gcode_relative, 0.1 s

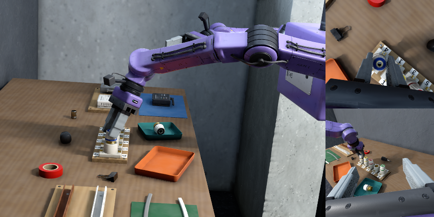R 474 -236 1064, 82 54 -16, 56 -82 13, 94. L 727 116 886, 40 17 -90, 36 -93 -1, 30. Camera 863 1573 1412, -18 -94 -29, -98 17 7

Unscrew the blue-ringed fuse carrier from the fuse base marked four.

T1 G91 G1 X0.0 Y-0.1 Z0.0
T2 G91 G1 X0.7 Y-0.2 Z1.1 A0.4 B-0.2 C6.0 S0.2
